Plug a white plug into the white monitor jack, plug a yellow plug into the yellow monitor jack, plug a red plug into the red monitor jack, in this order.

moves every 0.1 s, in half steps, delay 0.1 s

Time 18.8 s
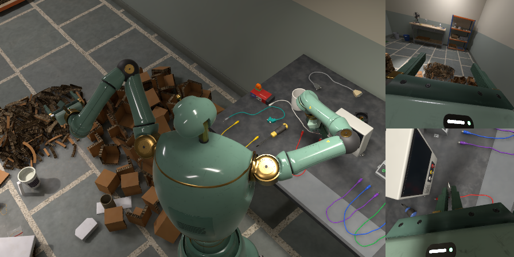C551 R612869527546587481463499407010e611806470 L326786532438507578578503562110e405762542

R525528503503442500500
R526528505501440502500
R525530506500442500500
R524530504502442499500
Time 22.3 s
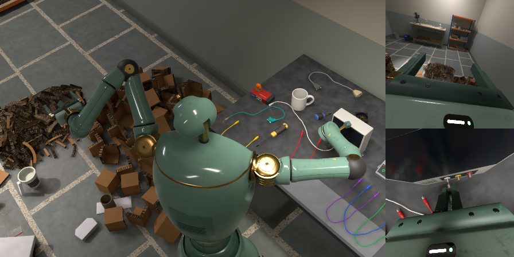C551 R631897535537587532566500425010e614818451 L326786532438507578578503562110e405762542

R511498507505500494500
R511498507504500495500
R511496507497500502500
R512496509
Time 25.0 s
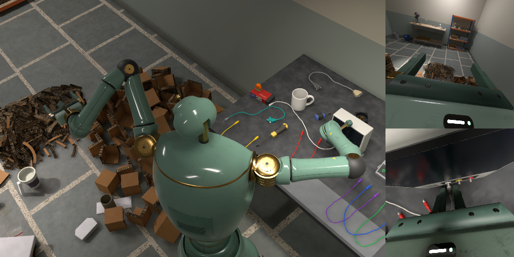C551 R632896536538587533566500425018e614818451 L326786532438507578578503562110e405762542

R496486498
R491470495
R484456492
R466456499
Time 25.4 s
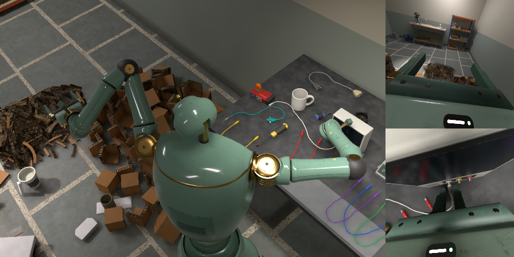C551 R631892535538587533566500425018e614818450 L326786532438507578578503562110e405762542

R445468507
R423482515498498501503e501484527
R406492523e500484543
R401498526
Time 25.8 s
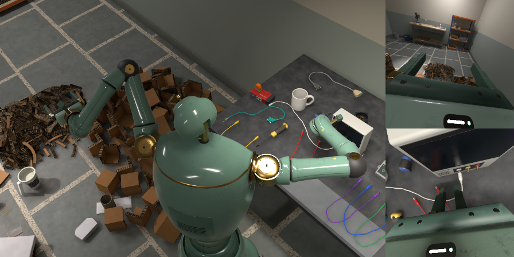C551 R618886537537587533566500425020e614816450 L326786532438507578578504562110e405762542

R398500526
R397500527500500500504
R396500526
R398500526498500501500
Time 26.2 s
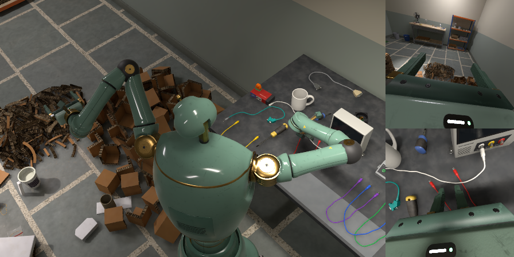C551 R596886542537587533566500425025e613814464 L326786532438507578578503562110e405763542

R398500526e470486592
R398500526498498501504
R397498527
R396500526
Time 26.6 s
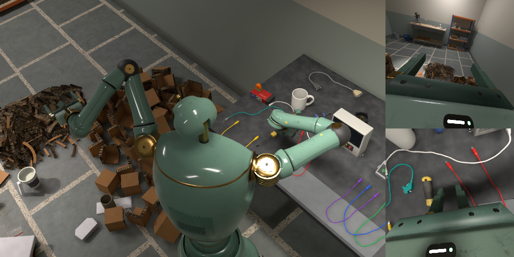C551 R574886548536587533567500426029e607811484 L326786532438507578578503562110e405762542

R397502527
R401508526500500500503
R404516524
R418524521500498500500
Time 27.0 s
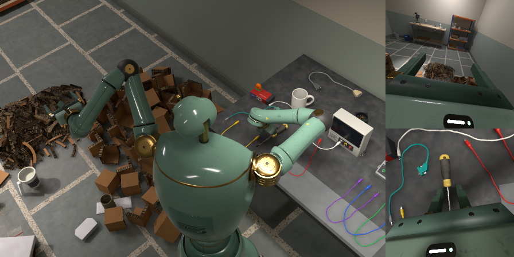C551 R552888553536587533567500425032e594813503 L326786532438507578578503562110e405762542

R432532517e441516551
R451530512e451506538
R468522507e468502525
R486512501e486502511
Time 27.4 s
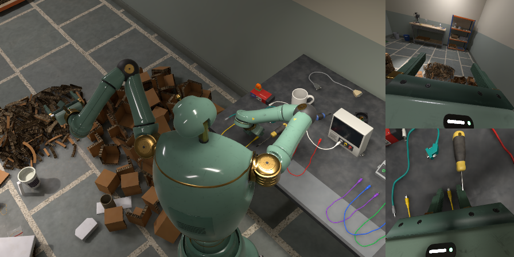C551 R538894557536587533567500426032e581816514 L326786532438507578578503562110e405762542

R496504501e495500504
hold
hold
hold
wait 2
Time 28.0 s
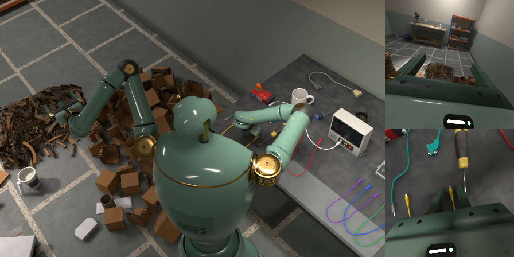C551 R537895557536587533567500426032e579816516 L326786532438507578578503562110e405762542

R499510498500500500496
R499522498500500500489
R497534500
R497540500
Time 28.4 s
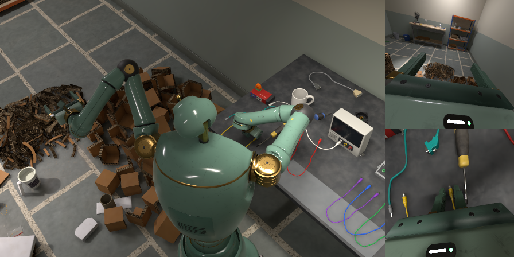C551 R537898557536587533567500426021e579817516 L326786532438507578578503562110e405762542

R497534500
R500524500
R502512499
hold
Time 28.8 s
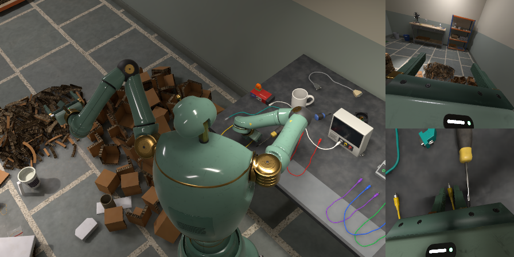C551 R537905557536587533567500426021e578822517 L326786532438507578578503562110e405762542

hold
R500500500500500500479
hold
hold
hold
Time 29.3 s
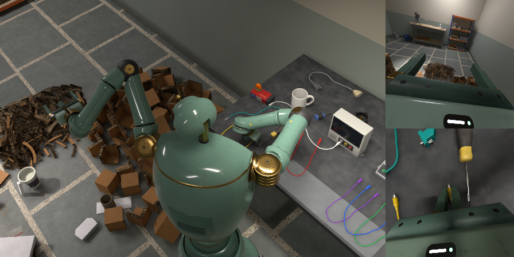C551 R537905557536587533567500426009e578823517 L326786532438507578578503562110e405762542

hold
hold
R500488500
R499474498
R499454498
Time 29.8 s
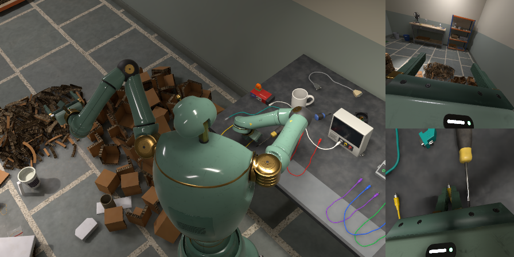C551 R537904557536587533567500426009e578822517 L326786532438507578578503562110e405762542

R499434498
R500416500
R506412498
R524416489
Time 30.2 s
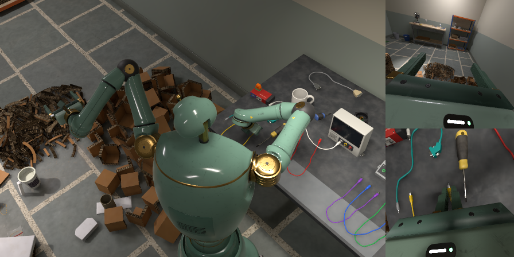C551 R537889557536587533567500426009e580814516 L326786532438507578578503562110e405762542

R545424480498500501500
R572444472
R591464464e571472422
R599476461500502500500e571482412
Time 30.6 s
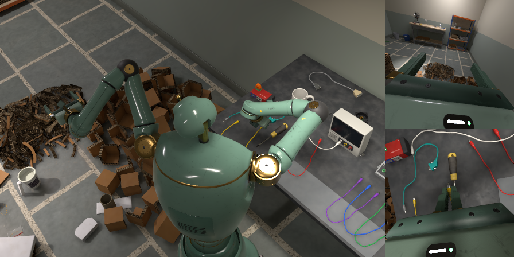C551 R549875552535588533568500426009e589803506 L326786532438507578578503562110e405762542

R600478460e565486404
R603482460e560496398
R603488460499502498500
R605496462
